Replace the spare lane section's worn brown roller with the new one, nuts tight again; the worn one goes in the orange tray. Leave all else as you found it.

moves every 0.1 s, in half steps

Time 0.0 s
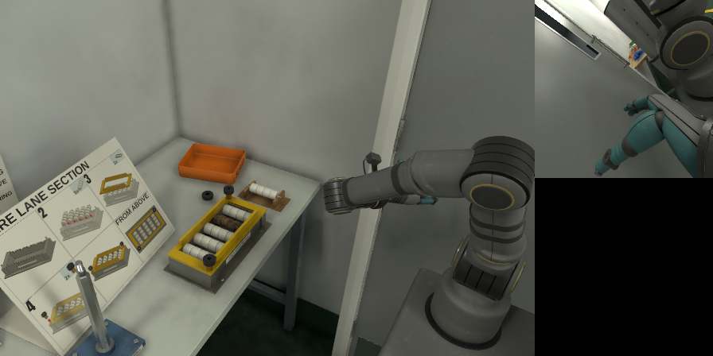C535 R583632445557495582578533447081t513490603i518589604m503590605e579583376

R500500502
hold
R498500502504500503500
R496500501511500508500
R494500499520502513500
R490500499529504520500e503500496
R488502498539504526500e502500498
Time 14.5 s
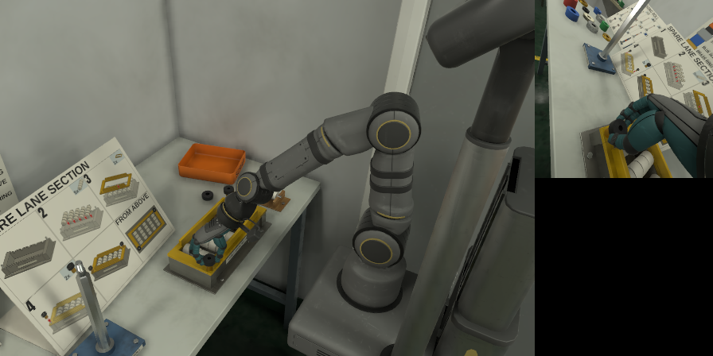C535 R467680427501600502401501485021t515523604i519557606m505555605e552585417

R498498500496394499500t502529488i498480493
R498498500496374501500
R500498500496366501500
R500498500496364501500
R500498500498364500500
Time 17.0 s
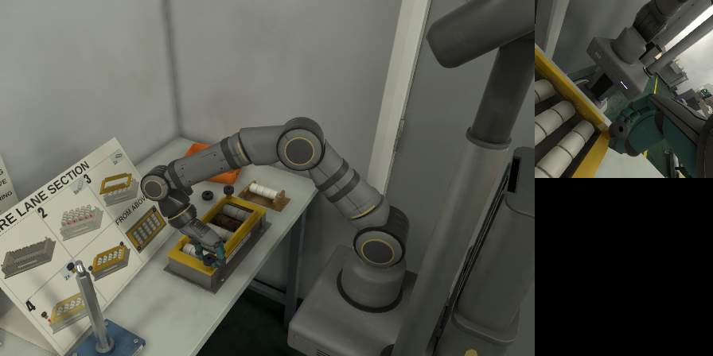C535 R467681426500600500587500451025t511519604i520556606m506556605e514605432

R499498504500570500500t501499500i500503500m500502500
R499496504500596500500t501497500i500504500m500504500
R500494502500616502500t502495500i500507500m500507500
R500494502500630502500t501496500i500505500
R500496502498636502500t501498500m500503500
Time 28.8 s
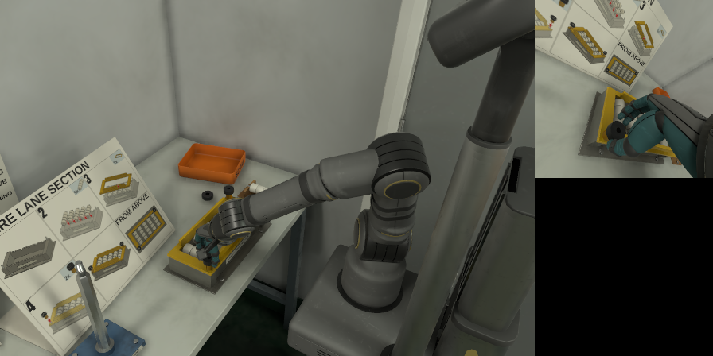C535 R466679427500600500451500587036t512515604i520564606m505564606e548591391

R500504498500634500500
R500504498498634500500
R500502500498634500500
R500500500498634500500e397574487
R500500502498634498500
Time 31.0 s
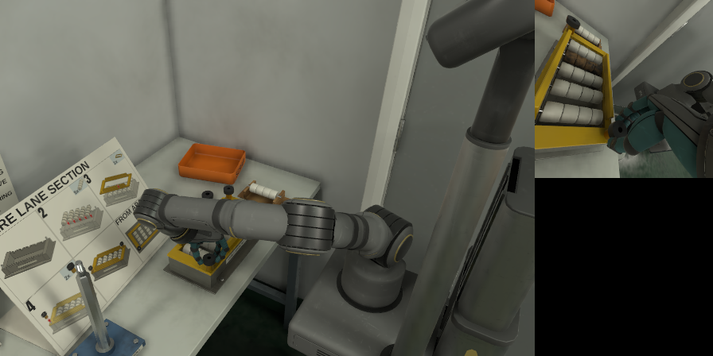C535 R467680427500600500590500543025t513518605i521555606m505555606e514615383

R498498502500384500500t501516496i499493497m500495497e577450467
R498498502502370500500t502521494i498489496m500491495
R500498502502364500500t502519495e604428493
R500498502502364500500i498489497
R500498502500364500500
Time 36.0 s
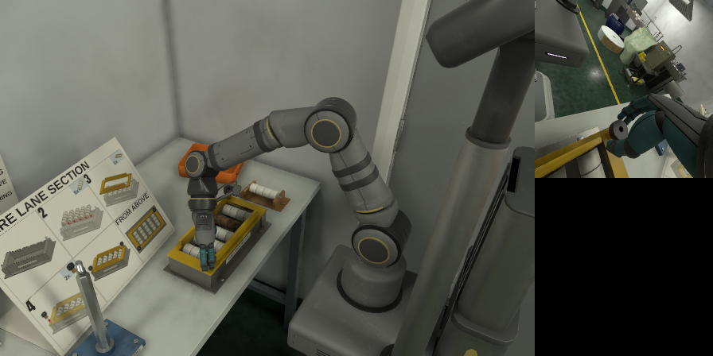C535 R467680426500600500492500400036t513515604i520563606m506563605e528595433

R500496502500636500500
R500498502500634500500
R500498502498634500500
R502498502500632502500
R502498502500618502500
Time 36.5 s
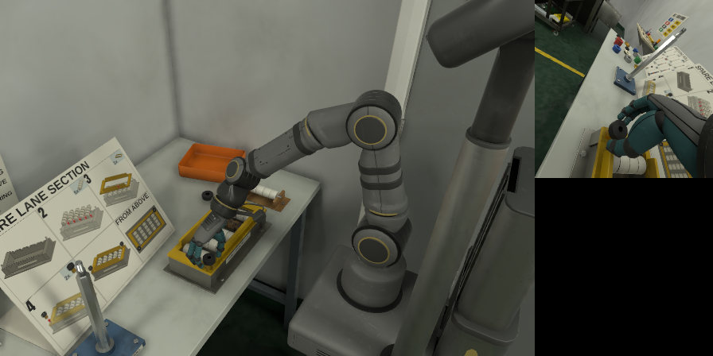C535 R467680426501600500413500450035t513515604i520563606m506563605e545587423

R502498502502602502500
R502500502500590500500
R500500502500576500500
R498498500500564500500
R496496499500554502500
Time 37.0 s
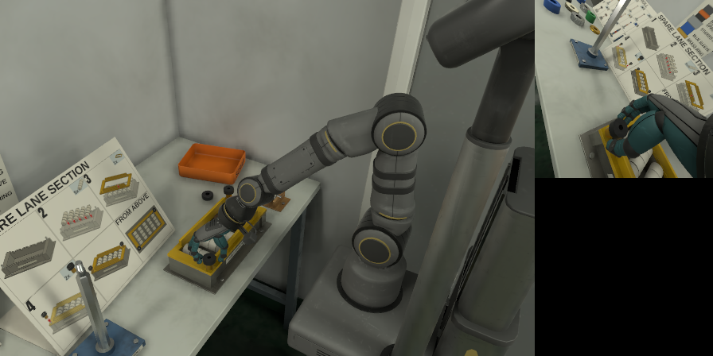C535 R467680427501600500400501507035t513515604i520563606m506563605e554585416

R498496500500552502500e505502466
R498498500500550502500
R500498502500556500500
R498498502500568500500e487512421
R500500502500580500500
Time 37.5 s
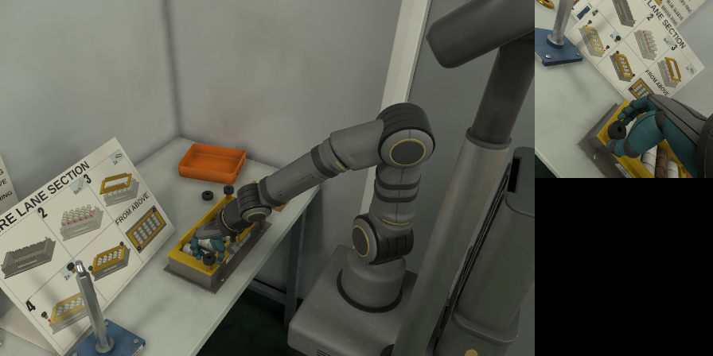C535 R467679427500600500414500552035t513515604i520563606m506563605e553587403

R500502502500596500500
R500504500500610500500
R500502500500624500500
R500502500500632500500
R500502500498634500500
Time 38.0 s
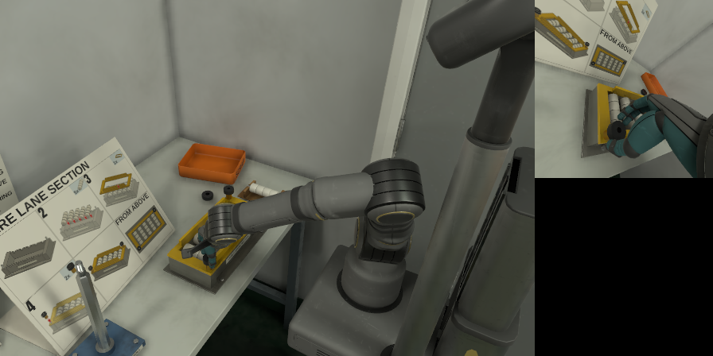C535 R467679427499600500475500597035t513515604i520563606m506563605e545596383

R500502500498634500500
R500502500498634500500e397576473
R500500500500634498500
R500500500498634498500
R502500502498634498500e401552543
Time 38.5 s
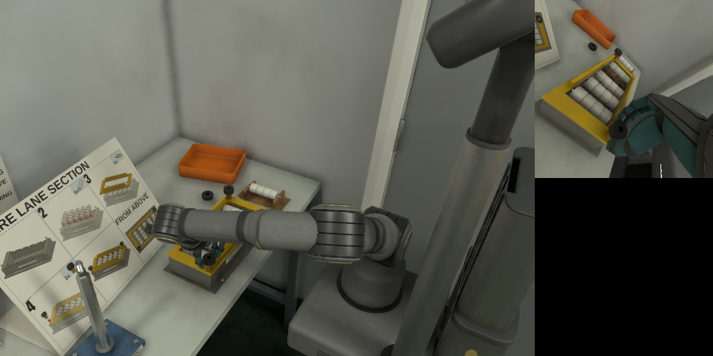C535 R467680426500600500566500575035t513515604i520563606m506563605e524612376

R502498502498626500500
R501496504498608500500
R500496502500580500500
R500496502500546500500
hold
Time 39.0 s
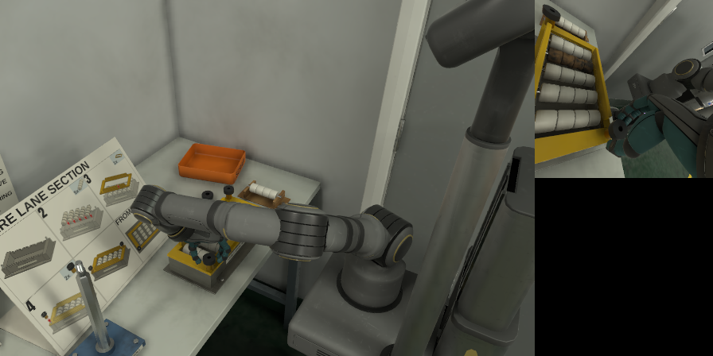C535 R467680426500600501598500521035t513515604i520563606m506563605e511619384

hold
hold
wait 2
R500498502498498500500t500505500i500494500m500495500
R500498502498494500500
R500500502498486500500i500494500m500495500e508490499
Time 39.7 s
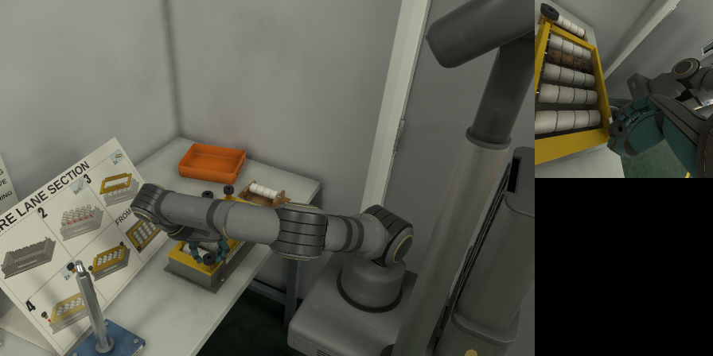C535 R466680426500600500597500522027t513519604i520558606m506559605e511619385

R502500502500472502500t500504500i500494500m500495500
R502500502500452502500t500499500i500498500m500495500
R502500502500430500500t500501500i500497499m500499500
R500498502500406500500t500509498i499494498m500497498
R499498504502384500500t501516496i499491497m499494497e578454463
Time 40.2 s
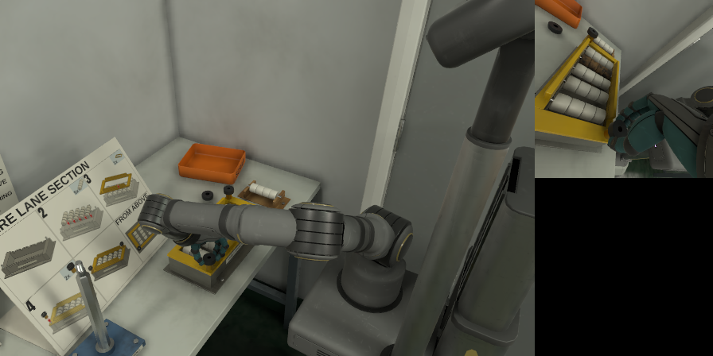C535 R467680427500600499573501568023t512521604i520556605m505556605e520614379

R500498502502372502500t501518495i499490497m499492497
R500498502502366500500t502518495i499489497m500491497
R500498502502366500500e604426509
R500498502502364500500
R498498502500364500500
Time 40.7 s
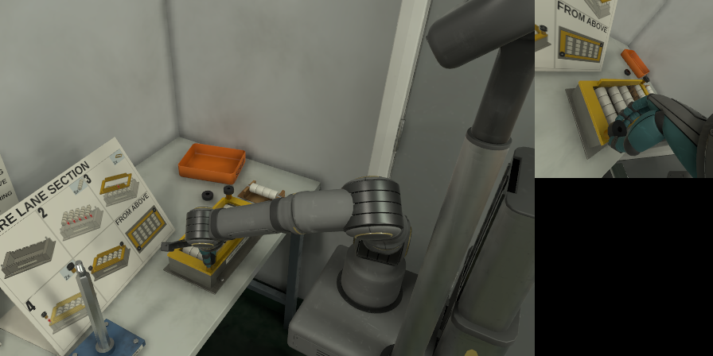C535 R467680427500600500494500600022t512521604i521555605m506554605e537602379

R498498502500364500500
R498496502500366500500
R498498500500370502500
R500498500500390502500
R500500498500412502500
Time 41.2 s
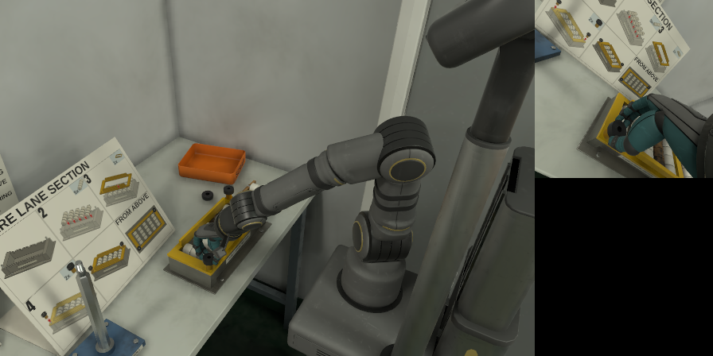C535 R467679427500600500418500557022t513521604i521555605m506555605e552588399

R500500498500430500500
R500500500500438500500
R500500500498442500500
R502500500500446500500
R502500500500448500500
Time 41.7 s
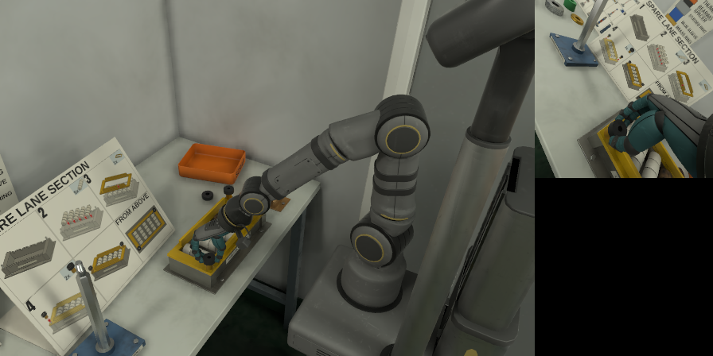C535 R467679427500600500401500516021t512522604i521556606m506555605e554585414

R502500500500450500500
R500500500498450500500
R500498500498438500500t502516495i498488496
R500498500498414500500
R500498498498388500500
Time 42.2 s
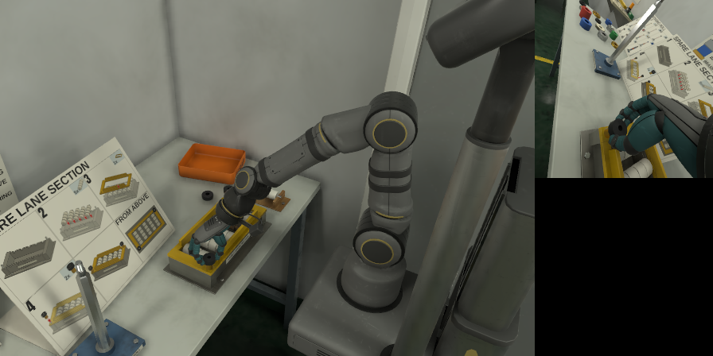C535 R467680427501600501405501470021t513522604i521556605m506556605e551585418

R500498498496372501500
R500498500496366501500e421526557
R502498500496364499500
R502498500498364500500
R502498500498364500500
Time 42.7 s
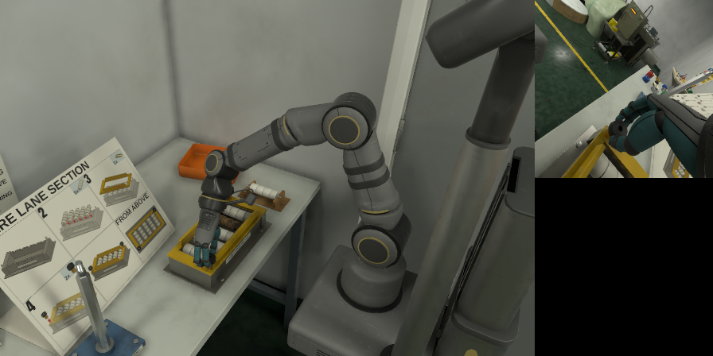C535 R466680427500600501470501405021t513522604i521556605m506555605e536591429

R502498500498364500500
R502498502498366500500
R502498502498366498500
R502498502498366498500t504517495i498489497m499493498
R502498502500372498500
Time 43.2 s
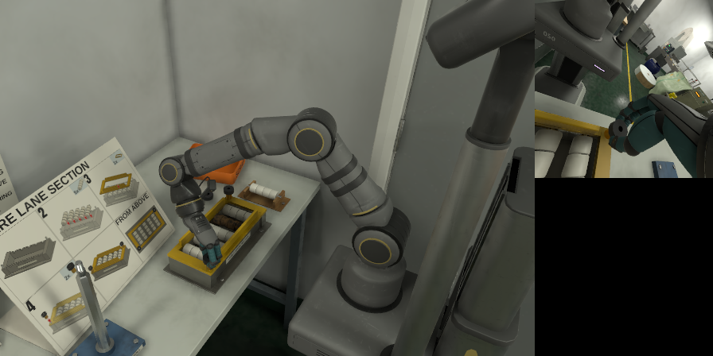C535 R466680426500600500562500422021t513521604i520555605m505555605e520601434

R501498504500388500500
R501498504500416500500
R501498504500450500500
hold
hold
